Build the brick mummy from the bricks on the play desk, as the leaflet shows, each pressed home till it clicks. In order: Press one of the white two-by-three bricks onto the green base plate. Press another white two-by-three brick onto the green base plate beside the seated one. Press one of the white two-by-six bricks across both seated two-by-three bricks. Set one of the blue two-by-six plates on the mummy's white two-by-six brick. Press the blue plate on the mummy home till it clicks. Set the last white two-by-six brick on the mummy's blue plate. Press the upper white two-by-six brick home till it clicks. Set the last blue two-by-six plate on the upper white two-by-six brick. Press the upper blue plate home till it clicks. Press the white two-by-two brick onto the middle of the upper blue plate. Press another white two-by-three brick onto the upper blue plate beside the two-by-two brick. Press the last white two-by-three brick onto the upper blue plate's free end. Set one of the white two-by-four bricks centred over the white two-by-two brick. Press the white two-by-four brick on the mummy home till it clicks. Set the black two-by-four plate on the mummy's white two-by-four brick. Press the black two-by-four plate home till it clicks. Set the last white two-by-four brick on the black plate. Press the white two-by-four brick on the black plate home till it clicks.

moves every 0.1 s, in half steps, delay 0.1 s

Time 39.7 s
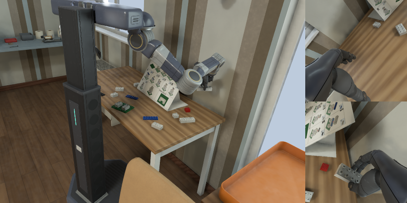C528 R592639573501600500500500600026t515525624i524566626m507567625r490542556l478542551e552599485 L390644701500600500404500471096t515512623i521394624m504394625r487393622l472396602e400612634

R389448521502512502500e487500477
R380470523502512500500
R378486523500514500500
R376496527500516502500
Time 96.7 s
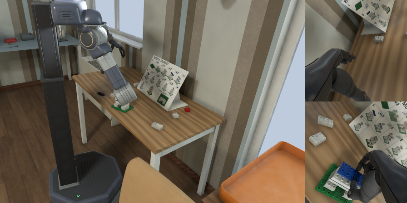C528 R465673590500600501554500584016t517524608i517566608m506545562r490543556l478542551e479623493 L436644725500600500402500520096t515512623i521394624m504394625r487393622l472396602e413612662

R498508498
hold
hold
R496500494502498500500
R497502490502498502500
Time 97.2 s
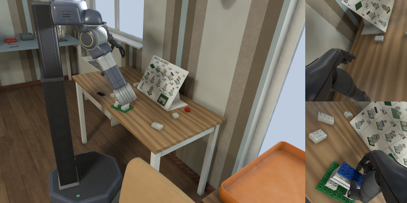C528 R464675590500600500555500584016t517524607i517566608m506545562r490543556l478542551e478623493 L436644725500600500402500520096t515512623i521394624m504394625r487393622l472396602e413612662

R497502490502498502500
hold
R498502498
R500506498t498506496i502490495
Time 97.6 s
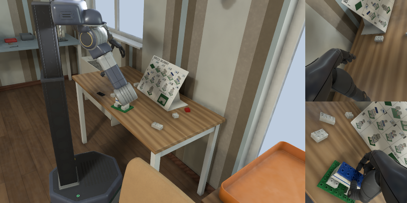C528 R464675589499600501554500584016t517524607i517566608m506545562r490543556l478542551e479622491 L436644725500600500402500520096t515512623i521394624m504394625r487393622l472396602e413612662

R500506498
R502504498
hold
hold
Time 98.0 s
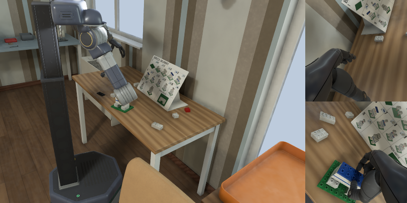C528 R464676589499600501554499584016t517524607i518566608m506545562r490543556l478542551e479622492 L436644725500600500402500520096t515512623i521394624m504394625r487393622l472396602e413612662

R502502496500502500500
R502500496500504500500
R500502496500504500500
R500502498500504500500
hold
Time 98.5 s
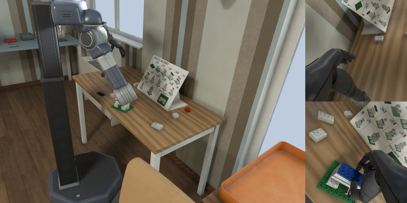C528 R464676589499600501555499583016t517524607i518566608m506545562r490543556l478542551e479622491 L436644725500600500402500520096t515512623i521394624m504394625r487393622l472396602e413612662

hold
R500500498t499504498i501492497
R498498498t500501499i501497499
R498498498t500499500i500501500
Rt500498500i500502500
Rt499496500i499504500
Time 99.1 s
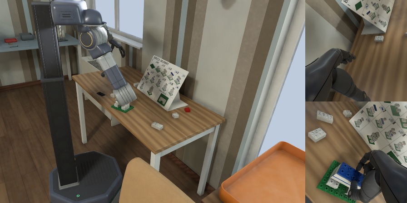C528 R465676589499600501556500583017t517524607i518566608m506545562r490543556l478542551e478623492 L436644725500600500402500520096t515512623i521394624m504394625r487393622l472396602e413612662

R498498498t499494500i499508500m500499503r500498502l500499502
R498490498t500497499m500498507r500499504
R500482498m500499508r500498507l501498505
R500476498m500499507l500499503
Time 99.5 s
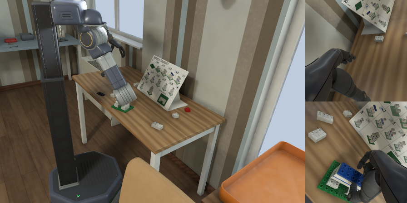C528 R464675589499600501556500583025t516519607i517573608m506544565r490542558l478541552e478623492 L436644725500600500402500520096t515512623i521394624m504394625r487393622l472396602e413612662

R500472498m500500505r500500504l501498504
R500472498r500500502l501498503
R498476496m500500502r500500502l501499503
R498486496
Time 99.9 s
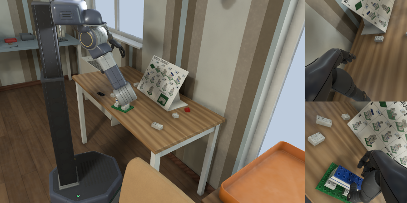C528 R465670589499600501556500583025t516519606i517575608m506543573r490541564l479539557e479623492 L436644725500600500402500520096t515512623i521394624m504394625r487393622l472396602e413612662

Rr500500502
Rr500499501l500500501
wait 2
Rt500499504i500503505m500500504
Rt502491513i501513514m499502521
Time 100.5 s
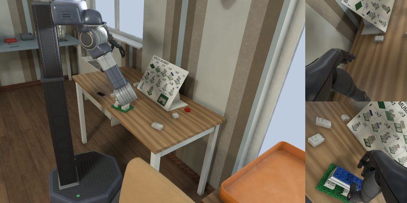C528 R464668589499600501556500583025t516519607i517575608m506543574r490540566l479539559e479623492 L436644725500600500402500520096t515512623i521394624m504394625r487393622l472396602e413612662

Rt501480517i503524516m499523542
Rt497473512i504525510m500555545
Rt498479504i505513503m501554528
Rt498488499i504504500m501537509
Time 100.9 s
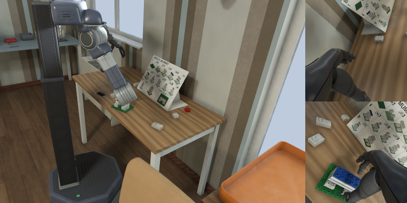C528 R464668589499600501556500583080t516495625i520602625m505578623r490540566l479539559e479623492 L436644725500600500402500520096t515512623i521394624m504394625r487393622l472396602e413612662

Ri503502500m501518500
Ri502503499
hold
R500498500t500509501i500496501m500495500
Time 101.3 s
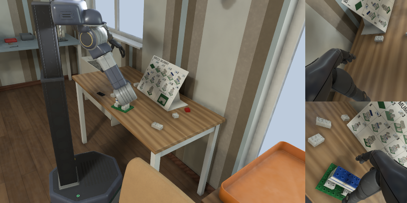C528 R464668589499600501556500583096t515488623i524604625m506606626r490540566l479539559e479623492 L436644725500600500402500520096t515512623i521394624m504394625r487393622l472396602e413612662

R504496504502500498500i500489500m500488499
R508496508506500494500t500508501i500490500m500489500
R511496517510500493500t500505500m500495500
R515494523513500491500t500504500m500497500
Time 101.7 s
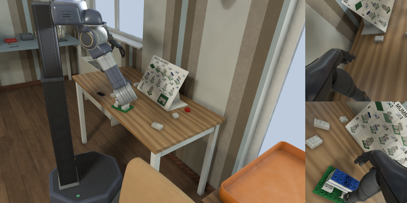C528 R466668591501600504556496583081t515498624i523592626m506595625r490540566l479539559e479623492 L436644725500600500402500520096t515512623i521394624m504394625r487393622l472396602e413612662

R517494525513500489500t500510501i500499500m500495500r500500499l500501499
R517496525513500491500t500501500i500501500m500499500r500500501l500501500
R513498519510500493500m500499500
R507500510506502494500i500501500m500501500r500500501
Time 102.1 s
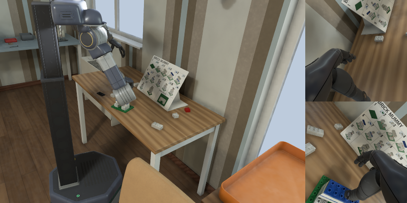C528 R470667597508599513556485582074t515503625i523592626m506592625r490540566l479539559e478624493 L436644725500600500402500520096t515512623i521394624m504394625r487393622l472396602e413612662

Rt500499500
hold
hold
R504504498
R506510496
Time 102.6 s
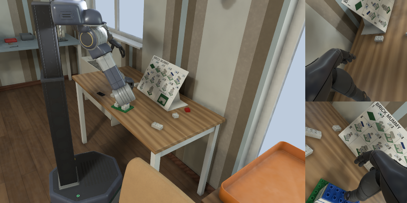C528 R471667598510598515556482581076t515501625i524593626m506592625r490540566l479539559e477624494 L436644725500600500402500520096t515512623i521394624m504394625r487393622l472396602e413612662

R504512496
R500512498
R500512498
R500514498
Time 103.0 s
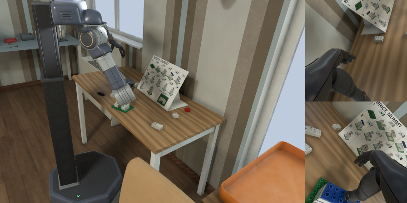C528 R472669598510598515556482581076t515501625i524593626m506592625r490540566l479539559e477624493 L436644725500600500402500520096t515512623i521394624m504394625r487393622l472396602e413612662

R500518498
R502522498
R504526498502500498500
R504532496
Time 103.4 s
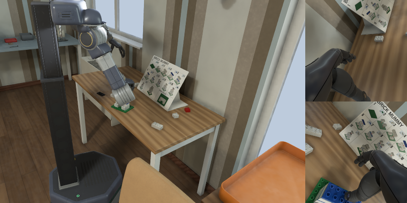C528 R471670598509599514556483581076t514501624i524593626m506592625r490540566l479539559e477624494 L436644725500600500402500520096t515512623i521394624m504394625r487393622l472396602e413612662

R504534496
R504536496t502500500
R506540496
R506544496
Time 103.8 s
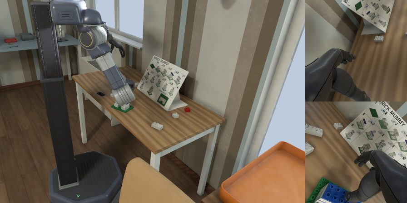C528 R471671598508599514556484582076t514501624i523593626m506592625r490540566l479539559e477624494 L436644725500600500402500520096t515512623i521394624m504394625r487393622l472396602e413612662

Rt503500501
R508544496
Rt504499501
Rt505499502
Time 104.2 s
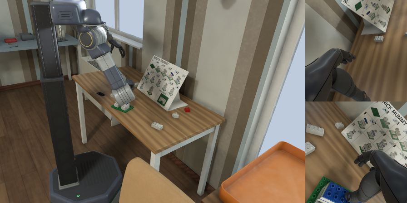C528 R471671598506599513555486582075t513502624i523593626m506592625r490540566l479539559e477624494 L436644725500600500402500520096t515512623i521394624m504394625r487393622l472396602e413612662

R508542496
R508532494t506498502
R506524494t506498501
R506514496
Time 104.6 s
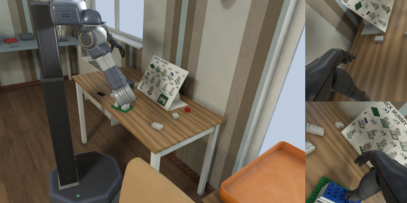C528 R471671598506599512555486582074t514503625i523593626m506592625r490540566l479539559e478624494 L436644725500600500402500520096t515512623i521394624m504394625r487393622l472396602e413612662

R504506496t505497500
R502500496t504497500
R500496496
R498490498t501498499
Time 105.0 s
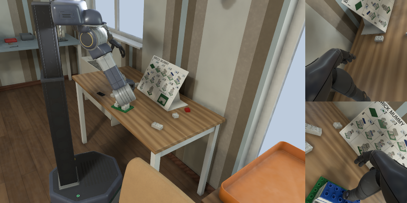C528 R472670598509599514556484581077t518501625i523593626m506592625r490540566l479539559e477624493 L436644725500600500402500520096t515512623i521394624m504394625r487393622l472396602e413612662

R498484498t499499499
R498482498t497501499
R500480498t497501500
R500474498t497501500
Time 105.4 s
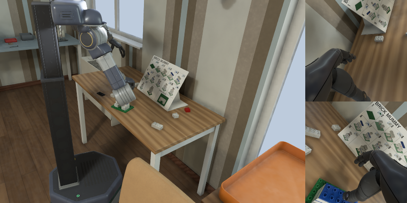C528 R472667598510598515556482581077t517500624i523593626m506592625r490540566l479539559e478624493 L436644725500600500402500520096t515512623i521394624m504394625r487393622l472396602e413612662

R498472498
hold
R498494498
hold
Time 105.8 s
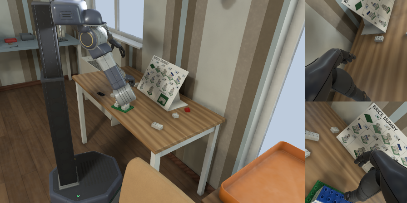C528 R472663598510598515556482581077t515501624i523593626m506592625r490540566l479539559e478624493 L436644725500600500402500520096t515512623i521394624m504394625r487393622l472396602e413612662

R500500498
R504502496t500504500i500497500m500496500
R523502489498506500500t500512500i500489500m500489500
R547502479496512502500i500489500m500489500
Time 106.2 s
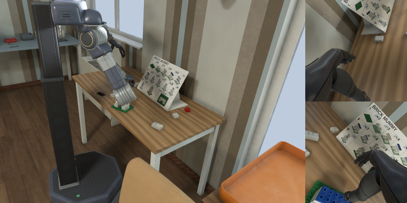C528 R473663597510598515556482581073t515503624i523591626m506590625r490540566l479539559e478623493 L436644725500600500402500520096t515512623i521394624m504394625r487393622l472396602e413612662

R578510467494524506500t500505500i500499500m500498500r500500499
R603516460494534508500t501516499i500493500m500492499r500500497l500500498
R613518455491542509500t500502500i500498500m500498500r500500499l500499500e501496490
R615518455491544511500t501513498i500491499m500491498r500500499l500500499e502498500
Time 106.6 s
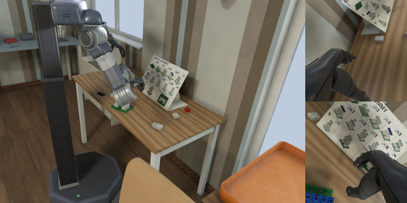C528 R491665590508599508572488568048t515517624i524581626m506580625r490540565l478540558e478622489 L436644725500600500402500520096t515512623i521394624m504394625r487393622l472396602e413612662

R617520455491542511500t499494500i500501499m500502500r500500502l501500501e506498504
R617520453493538510500i500502500e512494507
R615520453496528506500e520486499
R615520453498516504500e527478492
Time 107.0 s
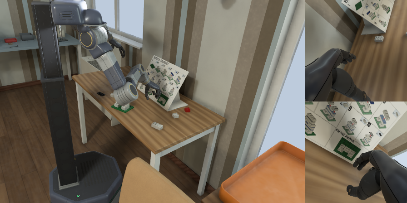C528 R517670580501600501590499544050t515515624i524581625m506580625r490540566l479539559e480621490 L436644725500600500402500520096t515512623i521394624m504394625r487393622l472396602e413612662

R615518453t500499500e531472488
R613518453e531470490
R601518458e528474496
R580520465e524480501
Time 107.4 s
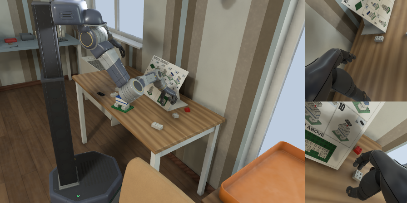C528 R542674571499600500592501540053t515513624i524581625m506581625r490540566l479539559e486615487 L436644725500600500402500520096t515512623i521394624m504394625r487393622l472396602e413612662

R549528477e514490507
R523530489e503500510
R504520496e500504508
hold
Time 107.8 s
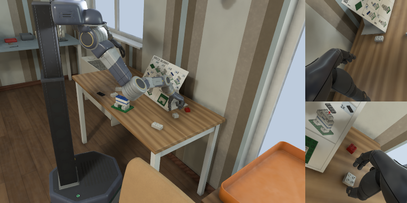C528 R552680567499600500592501540053t515513624i524581625m506581625r490540566l479539559e490613488 L436644725500600500402500520096t515512623i521394624m504394625r487393622l472396602e413612662

hold
R498500498
Rt500504500i500496500m500496500
R502506496t500505500i500495500
R506510492500502498500i500495500m500496500
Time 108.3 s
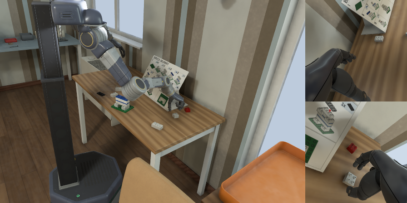C528 R552681567500600500592500540049t515515624i524579626m506579625r490540566l479539559e489613489 L436644725500600500402500520096t515512623i521394624m504394625r487393622l472396602e413612662

R509512491t500504500i500498500m500499500r500500499
R508514492t501514498i500493499m500494499r500500498l500500498
R504524494t500503500i500498500m500499500r500500499l499500500
R500534496t501510498i500493499m500494499r500501498l500500499
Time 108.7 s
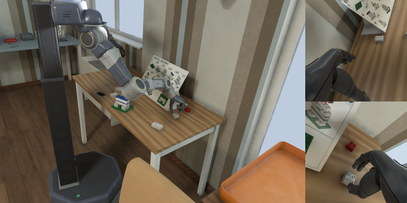C528 R554684566500600500592500539034t515524624i524573625m506574624r490540565l479539558e489614489 L436644725500600500402500520096t515512623i521394624m504394625r487393622l472396602e413612662

R498528498t500493501i500502500m500501501r500500501l500500501
R498516498
R498508498t500492501i500504500m500503501
hold
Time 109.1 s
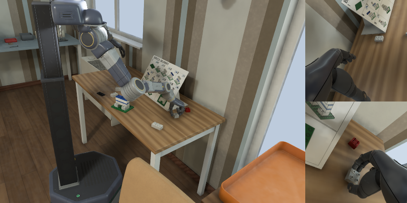C528 R554689565500600500592500539038t515520624i524574625m506574625r490540566l479539559e488615491 L436644725500600500402500520096t515512623i521394624m504394625r487393622l472396602e413612662

Rt500499500
hold
Rt500505500i500497500m500496500
Rt500512500i500489500m500488500
Rt500512500m500488500
Rt500509500i500490500m500495500
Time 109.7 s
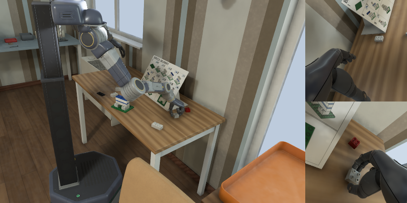C528 R554690565500600500592500539032t515523624i524571625m506570625r490540566l479539559e488615491 L436644725500600500402500520096t515512623i521394624m504394625r487393622l472396602e413612662

Rt500505499i500501500m500499499
Rt501514496i499497499m500495497r500501498l500500498
Rt502522492i498493497m499490495r500500497
Rt502522493i498490497m499489495l501500497
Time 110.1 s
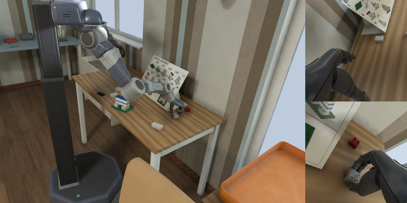C528 R554690565500600500592500539028t515526625i524569626m507568626r490540565l479539559e488615491 L436644725500600500402500520096t515512623i521394624m504394625r487393622l472396602e413612662

Rt502523493i499487497m499486495r500500497
Rt502522493r500500497l501501498
Rm500487496l500500498
Rr500500497l500500498
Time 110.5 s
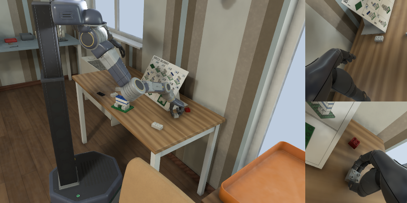C528 R554690565501600500592500539026t515527624i524568625m506567625r491540562l479540556e488615491 L436644725500600500402500520096t515512623i521394624m504394625r487393622l472396602e413612662

hold
R498494498r499500497l500501498
R498470498
R494446500500496500500e511482479
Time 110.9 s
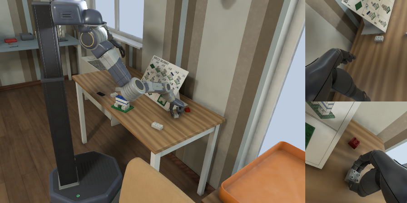C528 R554689566500600500592500539026t515526624i524568626m506567626r490540559l479540553e488615491 L436644725500600500402500520096t515512623i521394624m504394625r487393622l472396602e413612662

R459436508500474500500r500501499l500501498e508474460
R421440517500452500500e501472448
R402450522500440500500e505466448
R400462522500434502500r500502499e517454457
